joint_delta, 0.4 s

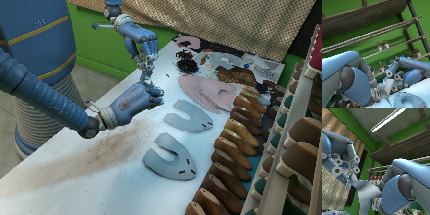R joints 101 19 28 80 -81 66 31, 795 21 238, 28 87 -41, 42 27 87, 0, tips 25 61 198, 31 82 200, 11 72 101, -18 69 90. L joints 140 0 17 131 2 64 1, 691 74 279, 54 -28 -79, -82 3 -57, 0, tips 26 -71 195, 29 -97 198, 11 -72 101, -19 -68 90. Torso joints 214. Camera 1125 -634 916, -30 63 -72, 85 52 11

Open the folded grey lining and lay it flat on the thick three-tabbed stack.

R500500500500500500500501t505535486i506465484m500500500r500500500 L500500500500500501500501t504477490i504525490m500501500r500500500
